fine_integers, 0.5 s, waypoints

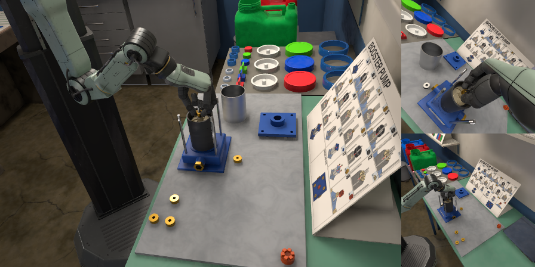R 421 284 990, -1 0 -100, 44 90 0, 10, tips 19 39 149, 31 70 150, 9 68 150, -13 50 72. Base. Camera 1186 -53 1548, -73 31 -61, 48 87 -13
42060,28357,99036,-7040,-30522,43,1045,1948,3905,14897,3111,6964,14997,861,6756,14986,-1332,5017,7201,0,0,0

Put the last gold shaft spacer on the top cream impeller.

42060,28357,98436,-7065,-30547,6,0,2048,4305,14797,3044,6640,14892,826,6429,14866,-1330,5015,7209,5,-3,-3
